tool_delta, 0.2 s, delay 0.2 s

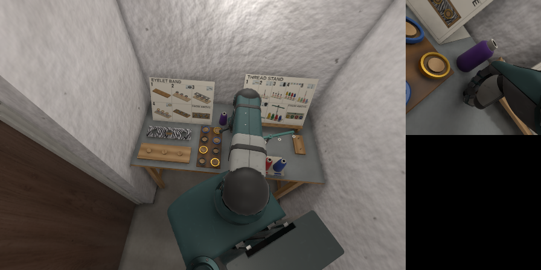R 194 1049 684, 14 99 0, -1 0 100, 21, tips 15 27 124, 21 63 125, 4 63 125. Base. Camera 1073, 0 86 52, 100 0 0

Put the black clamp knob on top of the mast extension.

R504466444497499499485t501511498i500492498m500497499 B500500500
